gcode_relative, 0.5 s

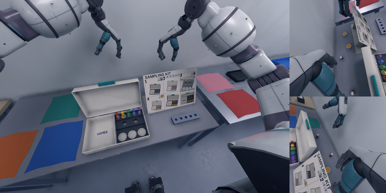R 646 -293 372, -13 -12 -98, 76 63 -17, 50, tips 21 23 153, 30 93 154, 6 93 155. L 746 54 388, -16 41 -90, -45 78 44, 119, tips 22 14 152, 30 -130 154, 6 -130 154. Base. Head -14 50. Camera 130 -19 674, 62 -15 -77, -24 -97 0

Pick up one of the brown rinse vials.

T1 G91 G1 X0.0 Y0.0 Z0.0 A0.0 B0.0 C0.0 S49.8
T2 G91 G1 X-6.5 Y53.8 Z-49.7 A-9.1 B5.2 C-22.6 S119.0
